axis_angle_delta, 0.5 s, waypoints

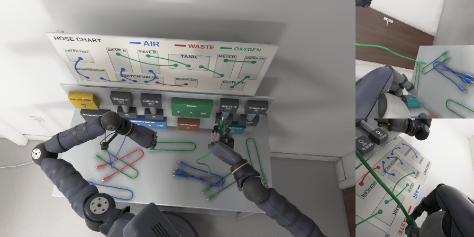R 479 -38 649, 94 34 -2, -34 94 0, 2, tips 14 35 124, 16 58 126, 7 45 63, -10 43 55, -22 42 50. L 409 224 372, 41 -8 -91, 18 98 0, 19, tips 16 -23 124, 16 -71 125, 6 -43 74, -10 -41 66, -22 -39 59. Base. Camera 115 -63 1442, 37 19 -91, 45 -90 -1

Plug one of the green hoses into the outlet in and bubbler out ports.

right gripper: 0.0; thumb: 0.2 1.5 -0.5; index: 0.2 -1.4 -0.5; middle: 0.0 0.0 0.0; ring: 0.0 0.0 0.1; little: 0.0 0.0 0.0
left position: 0.0 0.0 0.0; gripper: 1.9; thumb: 0.0 0.0 0.0; index: 0.0 0.0 0.0; middle: -0.1 0.0 0.0; ring: 0.0 0.0 0.0; little: 0.0 0.0 0.0
base: 0.0 0.0 0.0
